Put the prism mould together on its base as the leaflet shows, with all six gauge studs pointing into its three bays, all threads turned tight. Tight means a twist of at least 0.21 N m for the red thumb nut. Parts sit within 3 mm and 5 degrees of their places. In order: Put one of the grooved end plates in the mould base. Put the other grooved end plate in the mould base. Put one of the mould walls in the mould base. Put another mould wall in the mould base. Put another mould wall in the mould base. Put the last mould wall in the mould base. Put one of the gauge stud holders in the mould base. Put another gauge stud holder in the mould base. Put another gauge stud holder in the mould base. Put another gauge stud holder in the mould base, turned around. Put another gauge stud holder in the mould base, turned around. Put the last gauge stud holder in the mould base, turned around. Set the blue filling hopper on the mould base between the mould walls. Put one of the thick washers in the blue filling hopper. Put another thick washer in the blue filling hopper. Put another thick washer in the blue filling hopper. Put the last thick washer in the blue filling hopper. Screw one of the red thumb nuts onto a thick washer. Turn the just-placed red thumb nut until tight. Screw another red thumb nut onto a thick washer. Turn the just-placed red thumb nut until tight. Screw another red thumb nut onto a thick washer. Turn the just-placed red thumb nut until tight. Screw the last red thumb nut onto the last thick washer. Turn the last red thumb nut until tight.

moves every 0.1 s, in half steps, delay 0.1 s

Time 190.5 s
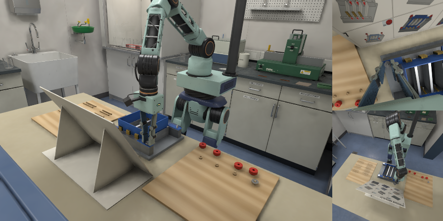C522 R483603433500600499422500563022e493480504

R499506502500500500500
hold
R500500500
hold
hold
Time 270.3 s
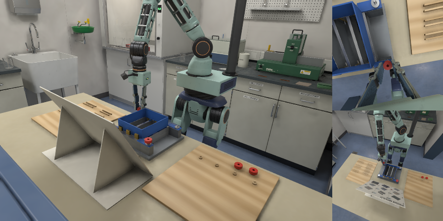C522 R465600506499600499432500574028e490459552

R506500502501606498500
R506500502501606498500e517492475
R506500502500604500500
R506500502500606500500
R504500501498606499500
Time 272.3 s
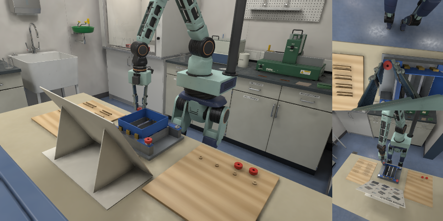C522 R466600507499600500595500470028e504455531

R501500498500464500500
R501500498500436500500e487502521
R502500501500412500500
R500500503500400500500
R500500500500396500500
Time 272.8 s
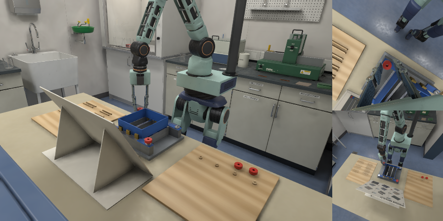C522 R466600507499600500590501543038e501455536

R500500500500394500500
R500500500500396500500e477506530
R500500500500394500500
R498500499500392500500
R500500500501394498500
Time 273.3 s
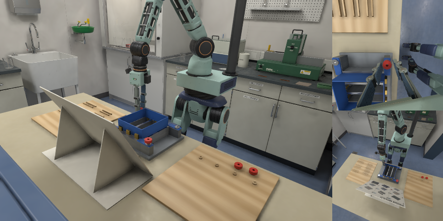C522 R466600507499600500520501598038e496456544

R500500500501394498500
R500500500500394500500e476512534
R500502500500396500500
R500502500498394499500
R500500500498394499500
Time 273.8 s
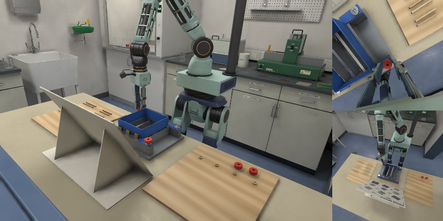C522 R466600507500600500427500569038e489459552

R500500500500394500500
R500500500500396500500e476518534
R501500498500392500500
R500500500500394500500
R500500500500394500500e476526537
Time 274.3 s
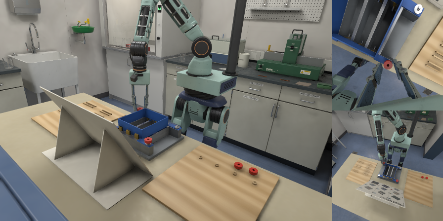C522 R466600507500600500403500474038e483464561

R500500500500392500500
R500500500500392500500
R500502500500394500500e476528534
R500502500500394500500
R500500500500396500500
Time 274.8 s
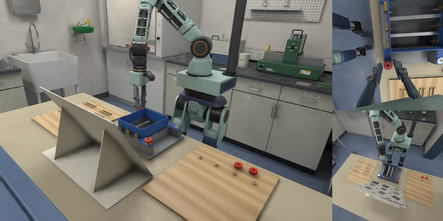C522 R466600507500600500473500404038e477472571

R500500500500406500500e481528528
R500500500500422500500
R500500500500454500500
hold
hold
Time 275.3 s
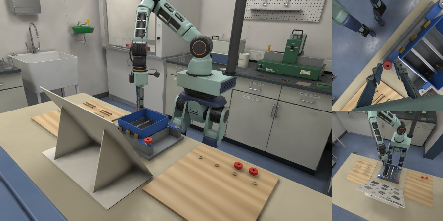C522 R466600507499600500530500405038e474477576

hold
R500500500500516500480
R500500500500536500500
R500500500500562500500e509486487
R500500500500586500500
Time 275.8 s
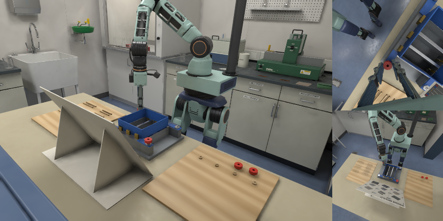C522 R466600507500600500494500400029e475474574

R500500500500600500500
R500500500500604500500e522472471
R502500501500608500500
R500500503500602500500
R500500503500576500500
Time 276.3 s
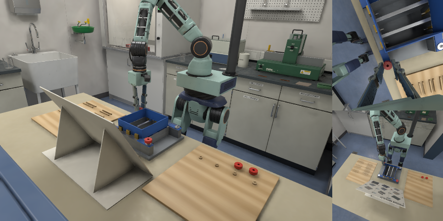C522 R466600506500600500419500441029e481467565

R500500503500550500500e509488487
R500500503502538501500
R502500504502536501500
R502500504500534500500
R502500504500540500500
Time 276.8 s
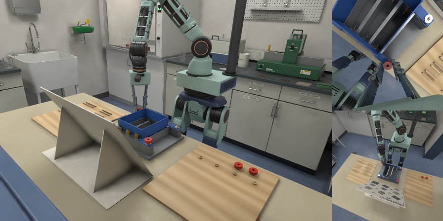C522 R465600506500600500402500478029e483464561

R503500503502566501500e514488480
R503500503502592501500
R503502503500604500500
R505502504501606498500
R505502504501606498500
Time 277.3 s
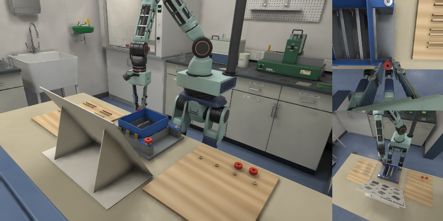C522 R465600506499600499419500559029e489460554

R505502504501604498500
R506502502501608498500e518490470
R506502502501608498500
R506502502500606497500
R506502502500602497500
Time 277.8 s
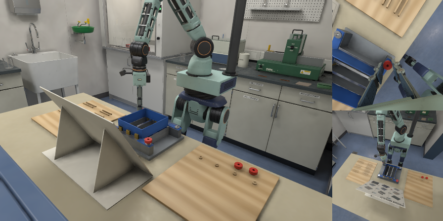C522 R465600507499600500517501599029e494457545

R504502501500578500500
R506500500500548500500
R506500500500536500500
R506500500498536499500
R506500500498534499500e501500498
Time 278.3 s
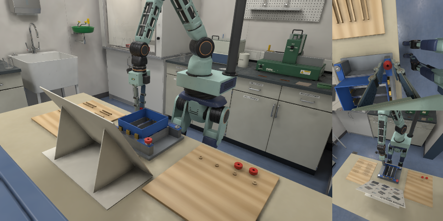C522 R465600507499600500557501582029e498456540

R506500500500538500500
R506502500500564500500
R506502500498592499500
R504502498498606499500
R504502498500604500500e514498478
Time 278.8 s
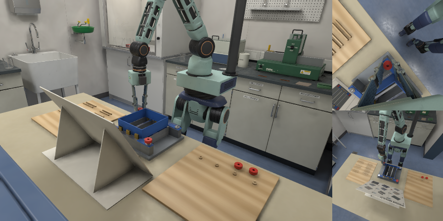C522 R465600507499600499596501527029e501455536

R504502498500594500500
R503502500500578500500
R501500498500548500500
hold
hold
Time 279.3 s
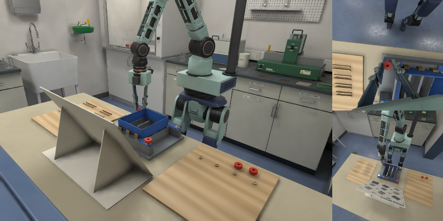C522 R466600507499600499595501469029e503455532

hold
hold
R501500498500484500510
R501500498500464500509
R501502498500438500500
R502502501500414500500
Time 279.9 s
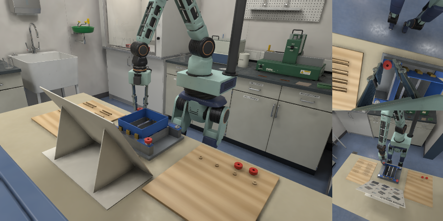C522 R466600506499600499600501496038e502455534

R499500502500400500500
R500500500500396500500e481504531
R500500500500396500500
R500500500500394500500
R500500500500392500500
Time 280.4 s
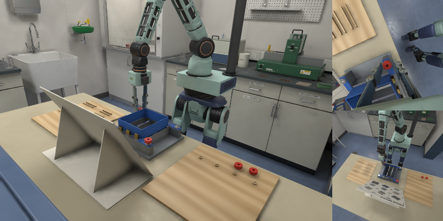C522 R466600507500600500558501581038e497456541

R500500500500392500500
R500500500500394500500e476508534
R500500500500392500500
R500500500500394500500
R500500500501394498500
